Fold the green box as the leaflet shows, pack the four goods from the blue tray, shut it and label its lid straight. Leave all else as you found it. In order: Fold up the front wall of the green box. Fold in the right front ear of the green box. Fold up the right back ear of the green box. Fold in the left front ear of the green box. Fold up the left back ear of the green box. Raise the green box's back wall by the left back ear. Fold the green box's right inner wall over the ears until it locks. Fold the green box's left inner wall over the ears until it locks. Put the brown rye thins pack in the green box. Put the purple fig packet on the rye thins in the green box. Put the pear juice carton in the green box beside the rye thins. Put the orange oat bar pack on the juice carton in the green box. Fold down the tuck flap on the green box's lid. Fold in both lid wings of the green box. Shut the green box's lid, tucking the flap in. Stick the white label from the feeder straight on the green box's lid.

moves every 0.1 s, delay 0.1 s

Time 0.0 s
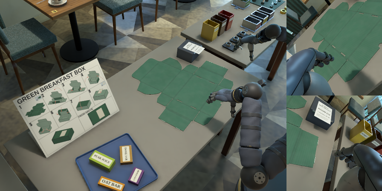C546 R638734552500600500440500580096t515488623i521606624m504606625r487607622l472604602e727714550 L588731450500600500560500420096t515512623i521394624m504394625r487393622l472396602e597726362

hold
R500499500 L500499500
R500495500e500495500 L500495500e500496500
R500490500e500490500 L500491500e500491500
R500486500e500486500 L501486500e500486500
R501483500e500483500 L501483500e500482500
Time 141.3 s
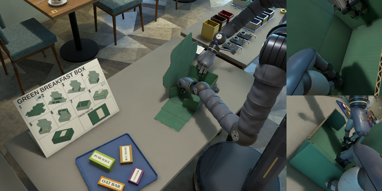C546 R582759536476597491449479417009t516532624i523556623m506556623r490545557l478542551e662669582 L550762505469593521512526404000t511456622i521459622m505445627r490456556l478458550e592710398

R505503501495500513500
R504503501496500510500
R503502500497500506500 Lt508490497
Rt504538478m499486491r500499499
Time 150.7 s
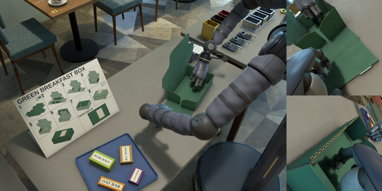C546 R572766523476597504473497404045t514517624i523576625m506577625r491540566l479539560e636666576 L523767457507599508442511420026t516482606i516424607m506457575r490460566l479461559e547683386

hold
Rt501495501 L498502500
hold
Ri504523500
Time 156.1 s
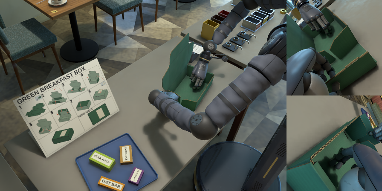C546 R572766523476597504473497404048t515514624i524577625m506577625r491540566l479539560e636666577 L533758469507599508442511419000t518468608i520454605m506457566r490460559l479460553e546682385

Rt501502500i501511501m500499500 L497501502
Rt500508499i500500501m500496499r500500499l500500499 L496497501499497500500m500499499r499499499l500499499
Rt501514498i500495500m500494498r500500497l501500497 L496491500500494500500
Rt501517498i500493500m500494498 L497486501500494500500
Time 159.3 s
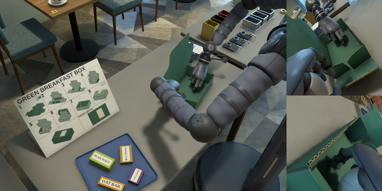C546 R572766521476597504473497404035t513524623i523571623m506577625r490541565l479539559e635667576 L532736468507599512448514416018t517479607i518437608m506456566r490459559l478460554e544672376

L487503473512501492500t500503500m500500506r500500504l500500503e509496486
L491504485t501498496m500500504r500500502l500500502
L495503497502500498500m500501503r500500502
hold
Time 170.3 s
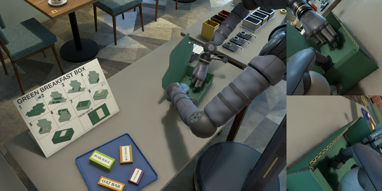C546 R572766521475597505473498404036t513523623i522571623m506577625r490541565l479539559e635667576 L547758487496598519446514417013t514466623i524438625m506439623r490457554l478458551e546684389

L496519499493499497500t502490497i499505498m500503499
L496520499493499497500t502491498i499504499m500502500
L496520499493499497500i499503499m500501500
L496521499494499496500
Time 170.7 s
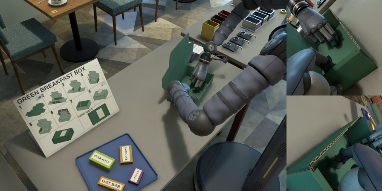C546 R572766521475597505473498404036t513523623i522571623m506577625r490541565l479539559e635667576 L547758487494599514446508416012t514467623i523440624m506441623r490457553l478458551e545683391

Lt502492498i500501500
L495520498496500495500
hold
hold
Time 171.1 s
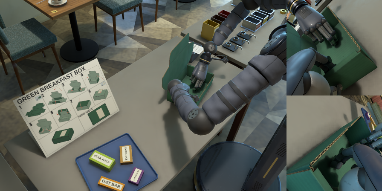C546 R572766521475597505473498404036t513523623i522571623m506577625r490541565l479539559e635667576 L547759487494599511446506416012t514467623i523441624m506441623r490457552l478458551e544683392

Lm500499500
hold
L495518498t502487496i500503499m500502499r499500504l501501500
L495516498499500496500t504474489i499509496m500508496r499500505l501501501
L495514498502500496500t506462480i498516493m499514493
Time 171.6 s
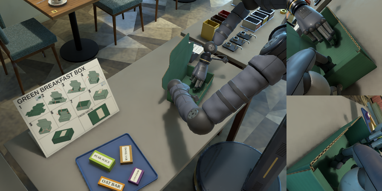C546 R572766521475597505473498404037t513523623i522572623m506577625r490541565l479539559e635667576 L547759487494599511446505416012t514467623i523441624m506440623r490457553l478458551e544683392

L495512498503500496500i497516493r500500503
L495510498504500496500t506461480i497517493m499515493l500500499
L496508499504500496500
L496506499505500496500
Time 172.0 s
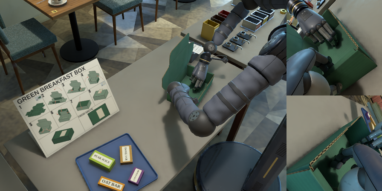C546 R572766521475597505473498404037t513523623i522572623m506577625r490541565l479539559e635666576 L546759487493598517445511417007t515465623i523443624m505443622r490456555l478459552e546684390

L497506499507500496500t506462479
L497505499510501496500m500511494
L497504498513502497500i497512494r500501499
L498504498515502498500m501511493
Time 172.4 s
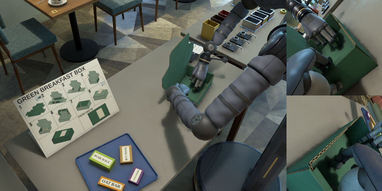C546 R572766521476597505473498404037t513523623i522572623m506577625r490541565l479539559e635666576 L546759487495596527444520420004t516464623i524446623m504446622r490455557l478459551e549685387

L498503499512501498500
L498503501508500498500t504465480i497515492m501513491
hold
L499502502
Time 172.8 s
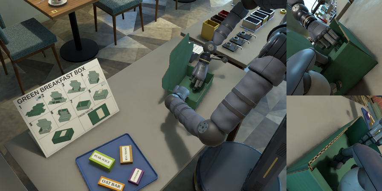C546 R572766521476597505473498404037t513522623i523572623m506577625r490541565l479539559e635666576 L546759486496591542442532425004t516462622i524444624m507443624r490456557l478459551e555689384

hold
Lt503467482i495516493m496515491
hold
L500503502497500498500
L500504502493499497500
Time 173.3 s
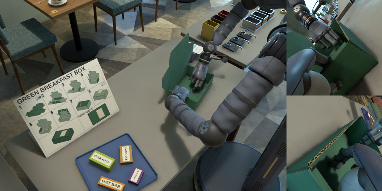C546 R572766521476597505473498404037t513522623i523572623m506577625r490541565l479539559e635666576 L546759486496590543442533425004t517462622i524443624m509443623r490456557l478459551e555689383

L499506503490499497500m496516490
L499508503489498497500
L498509503489498497500
L497511503489498496500t506463480i497519491m503518489
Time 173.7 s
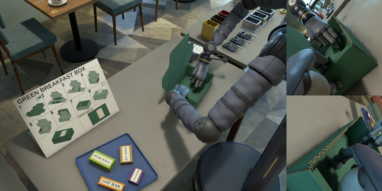C546 R572766521476597505473498404037t513522623i522571623m506577625r490541565l479539559e635666576 L546759486496595532444524421004t515463622i523444624m501444623r490456555l478459551e551686385

L497512503490499497500t506461479i497519492m504516492e490497512
L497513502491499497500
L496514502491499497500
L496515501491499497500
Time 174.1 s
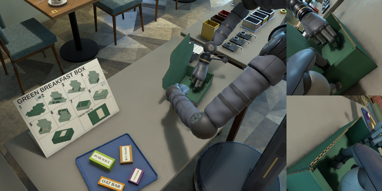C546 R572766521475597505473498404037t513522623i522571623m506577625r490541565l479539559e635667576 L546759487496597523445517418004t514464623i518446624m507445623r490457554l478459551e547684388

L496516500491499498500
L496517500491499498500
L496518500491499497500
L496518499491499497500
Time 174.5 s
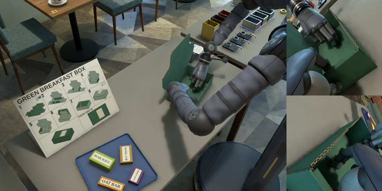C546 R572766521475597505473498404037t513522623i522571623m506577625r490541565l479539559e635667576 L546759487495599514446510416004t514464624i518446624m508445623r490457554l478459551e544683390

L496519499491500498500
L496520499492500498500
hold
L495520498495500497500
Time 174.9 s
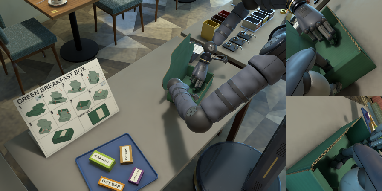C546 R572766521475597505473498404037t513522623i522571623m506577625r490541565l479539559e635667576 L546759487494600508447503415003t514464624i518447624m508446623r490457554l478459551e543682393

hold
hold
L495515498t505468485i502513494m498511494r500500502
L496511498t501488496i501504498m499504498r500500501
L496507499t500501500i499499500m500499500r500500499
